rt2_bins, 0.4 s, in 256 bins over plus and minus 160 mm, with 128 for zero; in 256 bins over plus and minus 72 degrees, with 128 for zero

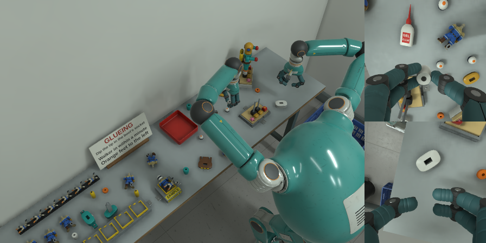R 389 -316 120, -1 -1 -100, 93 36 -1, 19, tips 0 -19 130, 12 17 131, -12 17 131. L 499 -8 141, 0 0 -100, 98 -17 0, 12, tips 0 15 145, 12 -14 146, -12 -15 147. Base. Camera -233 862 1475, 47 -38 -80, -65 -76 -3

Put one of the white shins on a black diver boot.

0 128 128 128 128 128 128 216 128 128 128 128 128 128 128 128 128 106 79 137 128 128 135 255 128 128 128 128 128 128 128 128 128 128 128 128
